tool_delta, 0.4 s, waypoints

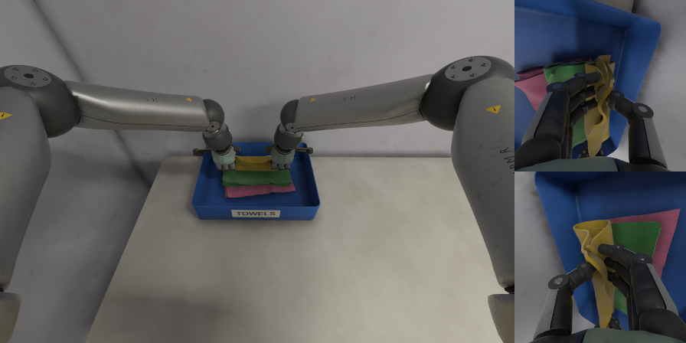R 81 560 562, -1 88 48, 2 48 -88, 4, tips 0 -9 143, 23 6 144, 0 13 147, -23 7 145. L -110 560 559, -1 88 48, -1 -48 88, 5, tips 0 9 142, 23 -8 145, 0 -13 146, -23 -8 144. Base. Head 0 48. Camera 666, 0 75 67, 100 0 0

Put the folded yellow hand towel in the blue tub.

R500542505504500500496t500509496i500499500m500491497r500498499 L500458504496500500496t500494497i500501499m500505499r500501499 B500500500
